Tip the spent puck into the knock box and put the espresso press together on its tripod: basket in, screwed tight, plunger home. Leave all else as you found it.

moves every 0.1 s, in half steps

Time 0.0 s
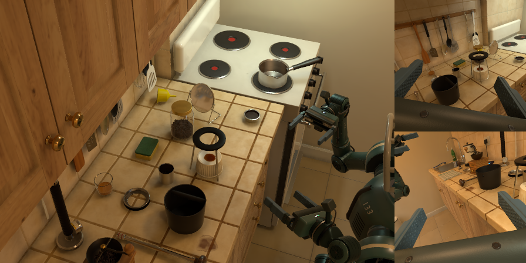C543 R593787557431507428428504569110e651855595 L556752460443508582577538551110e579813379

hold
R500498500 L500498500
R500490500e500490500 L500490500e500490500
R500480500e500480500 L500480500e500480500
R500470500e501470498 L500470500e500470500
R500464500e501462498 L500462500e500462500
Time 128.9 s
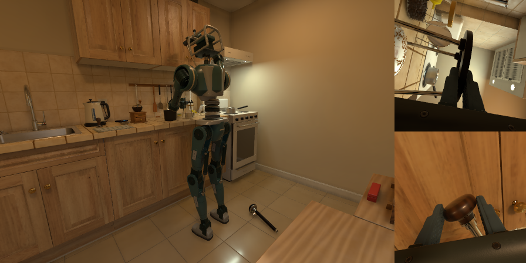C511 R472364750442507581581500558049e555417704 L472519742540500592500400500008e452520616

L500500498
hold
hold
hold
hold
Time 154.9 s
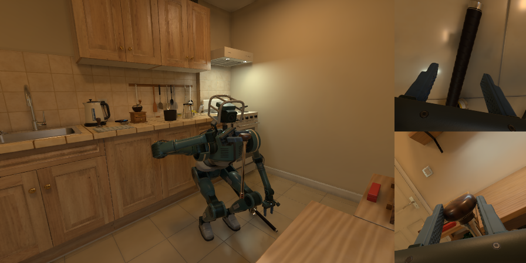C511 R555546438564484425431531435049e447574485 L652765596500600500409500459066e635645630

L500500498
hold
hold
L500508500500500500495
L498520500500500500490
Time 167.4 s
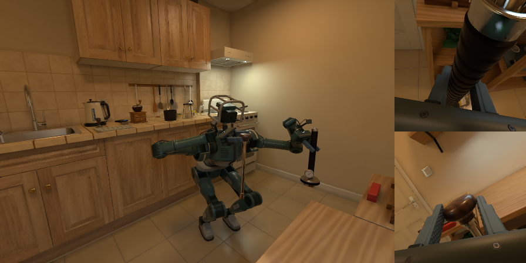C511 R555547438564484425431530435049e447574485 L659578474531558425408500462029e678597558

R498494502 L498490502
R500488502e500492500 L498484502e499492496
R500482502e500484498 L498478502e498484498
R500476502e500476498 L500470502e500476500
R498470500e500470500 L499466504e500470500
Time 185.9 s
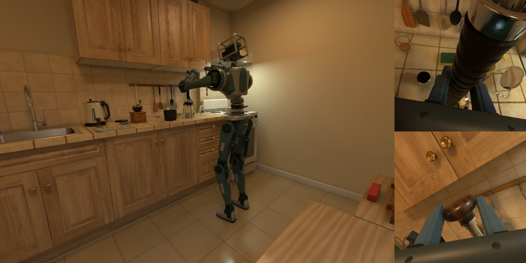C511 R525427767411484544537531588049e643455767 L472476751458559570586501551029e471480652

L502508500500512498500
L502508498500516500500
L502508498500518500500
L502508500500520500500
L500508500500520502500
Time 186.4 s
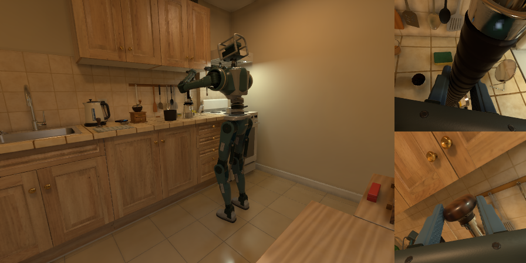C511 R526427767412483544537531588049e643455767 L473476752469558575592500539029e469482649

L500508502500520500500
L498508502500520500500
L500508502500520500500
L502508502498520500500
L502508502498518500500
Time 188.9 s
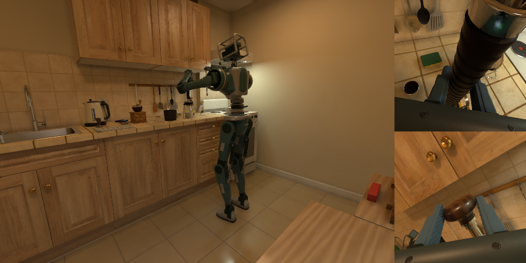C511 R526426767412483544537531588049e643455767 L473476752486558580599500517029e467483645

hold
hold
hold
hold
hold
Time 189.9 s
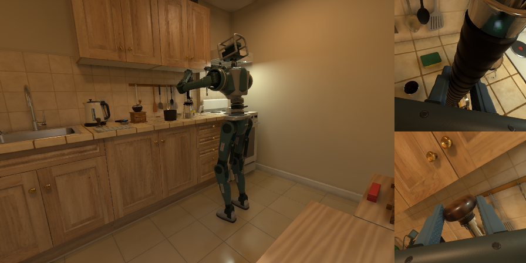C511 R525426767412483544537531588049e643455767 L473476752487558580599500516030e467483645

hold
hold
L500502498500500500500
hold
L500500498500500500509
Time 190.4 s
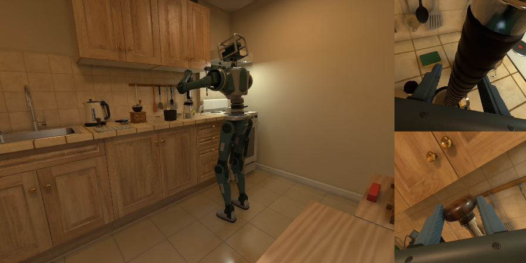C511 R525426767412483544537531588049e643455767 L473477752488558580599500515055e467483645

L501498494
L503498484500500500515
L505498470
L507498459500500500510
L508494453
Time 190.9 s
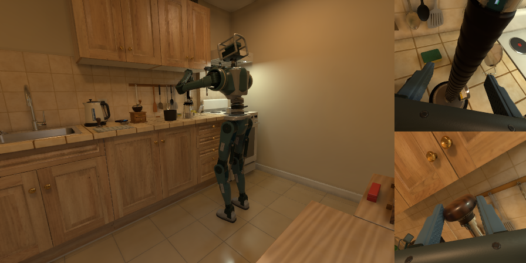C511 R525427767411483543537530588049e643455767 L474476746488558580599500515082e465484640

L508490451502500500511
L508478449508502501500
L508464447514504500509
L508452447520504501500
L508442449524506502500e493514452
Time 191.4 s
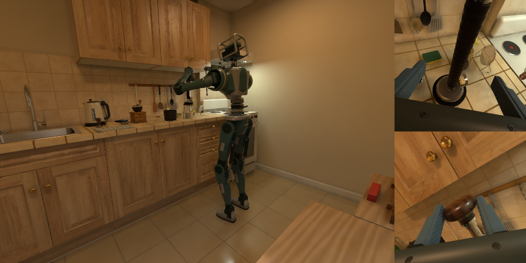C511 R525427767411483543537530588049e643455767 L476468732489550586599499513100e462485628

L505434454526506502500e495510457
L500430460528506502504
L496422463528506502500
L493418465528508502500
L493420468528508502500
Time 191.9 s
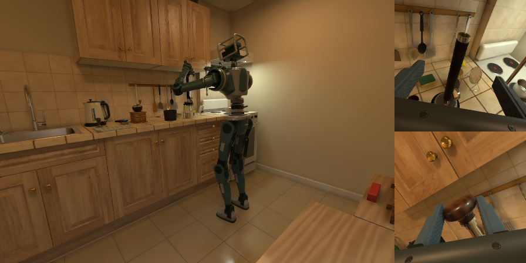C511 R525426767411483543537530588049e643455767 L476448721494525596600499507104e461486617

L492428472526506502500
L495444479520504503500
L496464485514502502500
L497482491
L500496498
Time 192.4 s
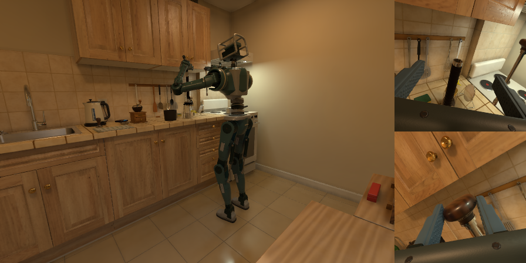C511 R525427767412483544537531588049e643455767 L475435716497510599600500503104e461486613

hold
hold
L500500500
hold
L500500498
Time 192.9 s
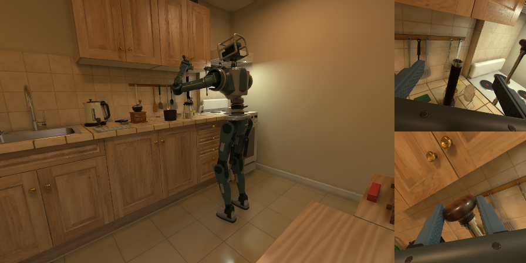C511 R525427767412484544537531588049e643455767 L475435716497510599600500503104e461486613

hold
hold
hold
R500490500
R498478498500498500500
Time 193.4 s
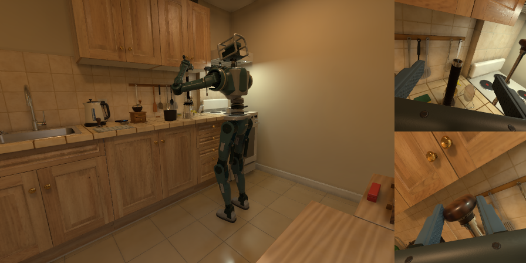C511 R525426767412484544537530588049e643455767 L475435716497510599600500503104e461486613

R496462497
R496446497500496500500
R494426497500494502500
R492412497502494502500
R490404496502494502500
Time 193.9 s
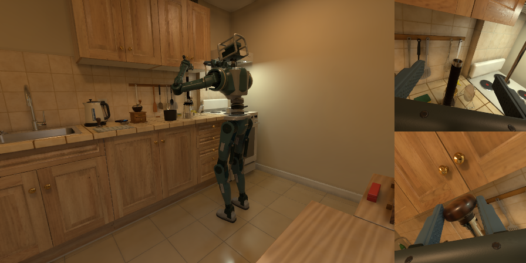C511 R524410766410484540534531589049e639448766 L475435716497510599600500504104e461486613

R490400496502492502500
R491398494500492500500e478448486
R489400494500492500500e474446484
R481406491502492502500e466452484
R471414489502490502500
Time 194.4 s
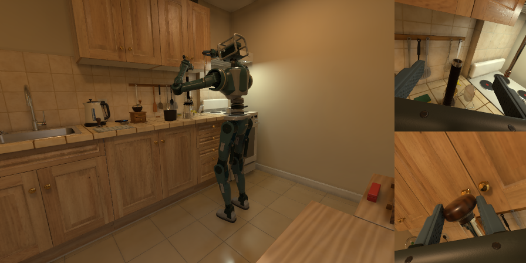C511 R520383765407484533527530591049e632434763 L475435715496510599600500504104e461486613

R458422483500490502500
R447430477500490502500
R437442474502488500500
R431452473502488500500
R429464475500492502500
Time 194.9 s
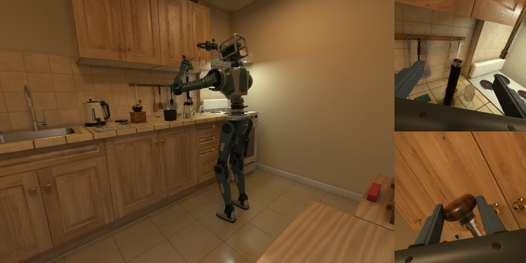C511 R505365759404484522517530594049e614423758 L475435715496510599600500504104e461486613

R429476475500494502500
R429488475e442478473
R431496477
R433498477
R435504478
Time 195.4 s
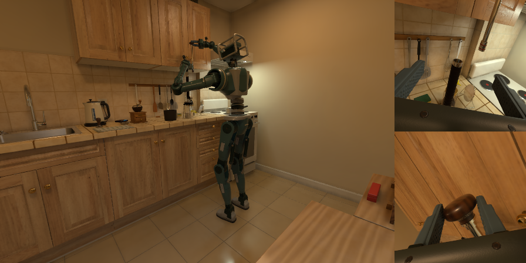C511 R485362752403483520514530594049e597418750 L475435715496510599600500504104e461486613

R440506480
R450508484
R463508488 L502500500
R475508492
R489506494
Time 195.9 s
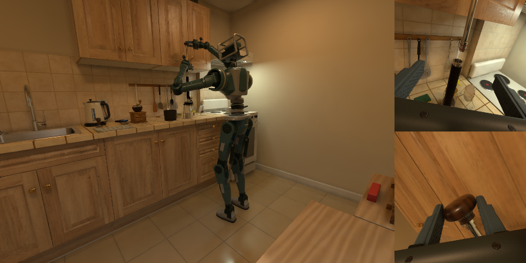C511 R472365748403483520514530594049e586418745 L475435716496510599600500504104e461486613

R496504497
R500502500
hold
hold
hold
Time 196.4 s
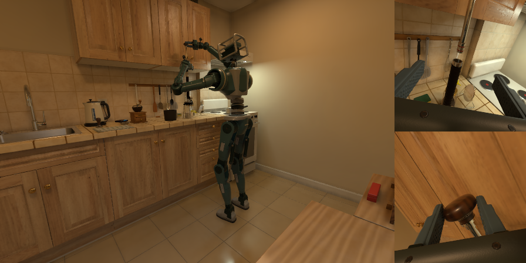C511 R472366748403483520514530594049e586419745 L475435716497510599600500503104e461486613

hold
hold
R502498498
hold
hold
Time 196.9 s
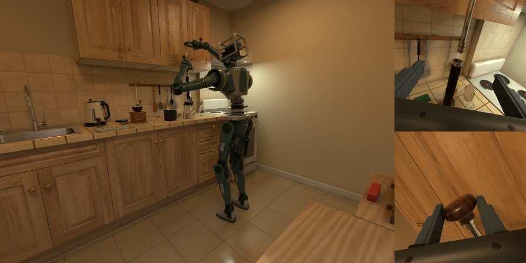C511 R472366748403483520514530594049e586418745 L475435716497510599600500503104e461486613

hold
R504502501496500501500
R506508501493500503500
R504514501493500503500
R502514500496500501500
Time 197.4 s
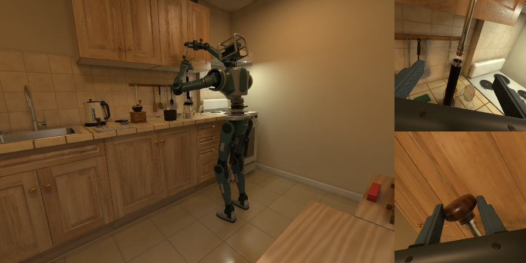C511 R473367748404483521514534593049e588419747 L475435716497510599600500503104e461486613

R500508500
R500502500
hold
hold
R502500498
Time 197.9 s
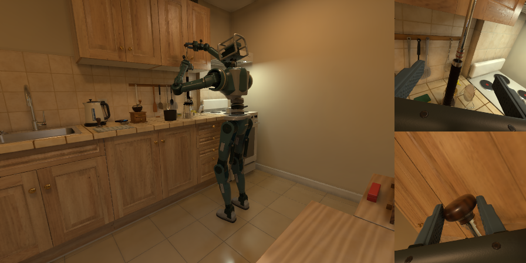C511 R473369748404483521514535593049e588420748 L475435716497510599600500503104e461486613

R501502496
R499504496e504496499
R499506496
R501506496
R502508498
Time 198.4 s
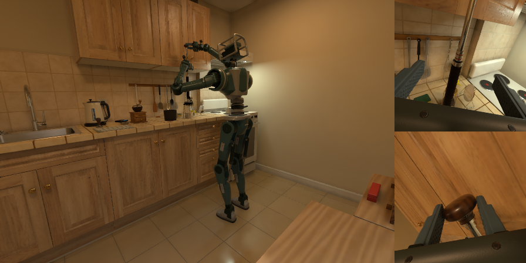C511 R473370747404483521514535593049e589419748 L475435716497510599600500503104e461486613

R500510500
R500510500
R500508498
R500506498
hold
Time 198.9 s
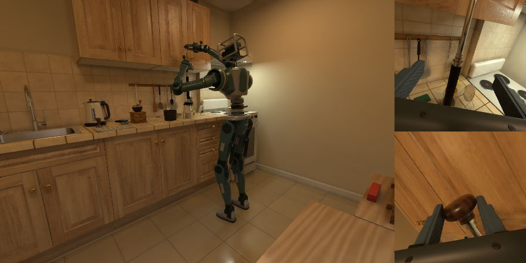C511 R473373747404483521514534593049e590420749 L475435716497510599600500503104e461486613

R500500500
hold
hold
R502508500
R502522500
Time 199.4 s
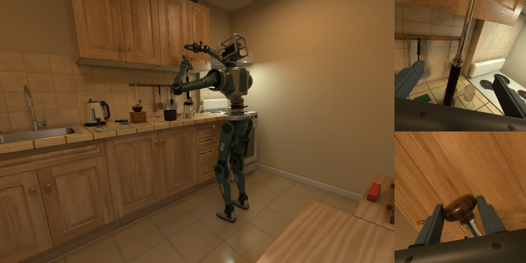C511 R473374747404483521514534593049e590421750 L475435716497510599600500503104e461486613

R500546500498500502500
R500568500
R497588504
R497596504496500499500
R497600504
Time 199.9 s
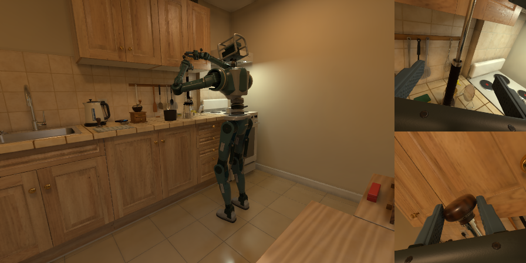C511 R473393747404482521514535593049e592431759 L475435715497510599600500503104e461486613

R497602504
R499604504
R500602502
R498598500
R498586500
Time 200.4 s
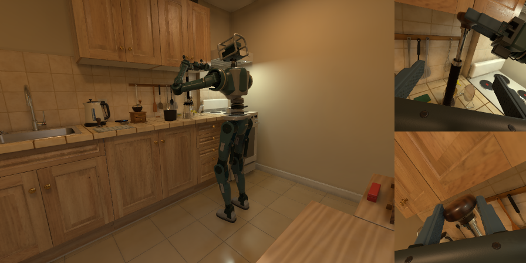C511 R473421748404483521513536592049e593449767 L475435716497510599600500503104e461486613

R498566500
R500542500
R500518500
hold
hold
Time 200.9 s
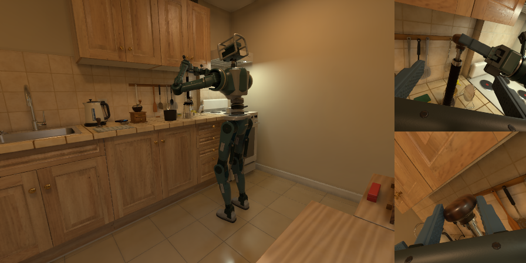C511 R473431748404483521513536592048e593456768 L475435716497510599600500503104e461486613

hold
hold
hold
R500500498
R501504496
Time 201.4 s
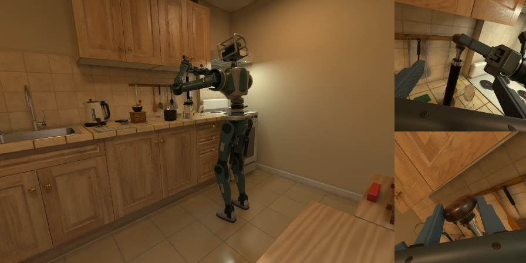C511 R473431748404483521513536592048e592456768 L475435716497510599600500503104e461486613

R501508496
R501510496
R501508496
R501508496
R499510496
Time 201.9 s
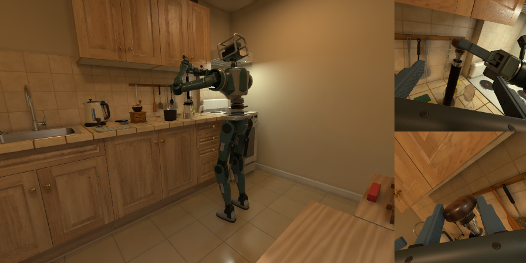C511 R473434747404483521514536592048e592458769 L475435716497510599600500503104e461486613

R499510494
R501508494
R501508496
R500508498
R500510498
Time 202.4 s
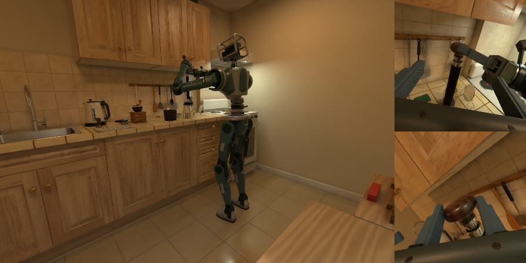C511 R473436746404483521514536592048e592460769 L475435716497510599600500503104e461486613

R500510498
R500510500
R500508500
R500506500
hold
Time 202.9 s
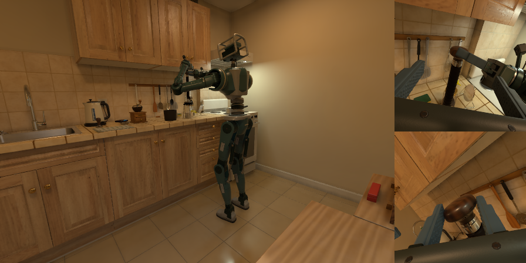C511 R473439746404483521513536592048e592462769 L475435716497510599600500503104e461486613

hold
R500504500498500500524
hold
hold
R500500500
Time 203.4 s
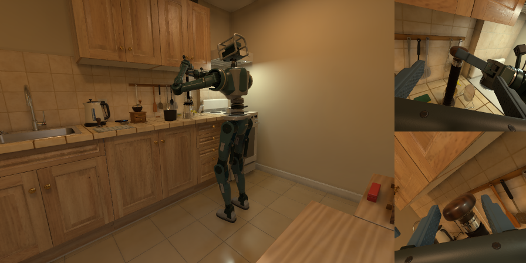C511 R473440746404483521513536592067e592462769 L475435716497510599600500503104e461486613

hold
hold
R504498499500500500509
R512494498
R525488496500500500517
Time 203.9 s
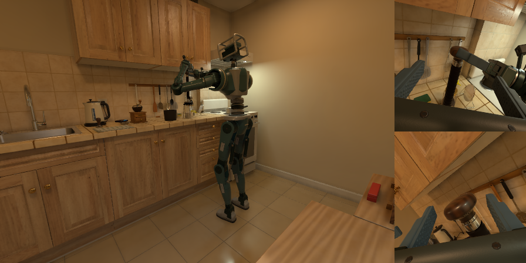C511 R474439745404483521513537592081e593462769 L475435716497510599600500503104e461486613

R541484494
R554480490500500500509
R562476490
R562474490
R558476491e550476504
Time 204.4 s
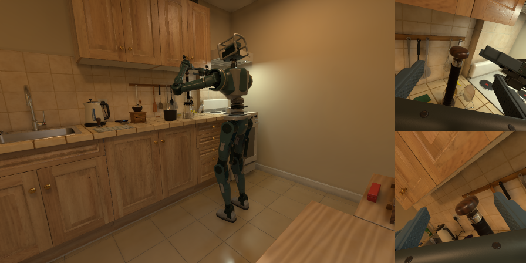C511 R487434743404483521513537592098e604458771 L475435716497510599600500503104e461486613

R546482491
R531490495
R517494497
hold
hold
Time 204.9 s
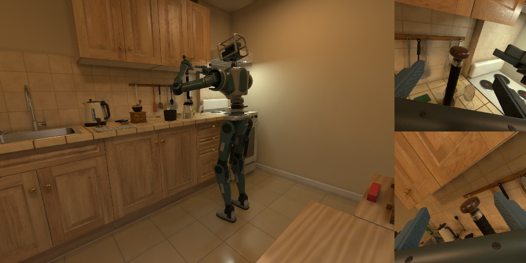C511 R497431742404483521513537592098e611455772 L475435716497510599600500503104e461486613

hold
hold
hold
R498500502
hold
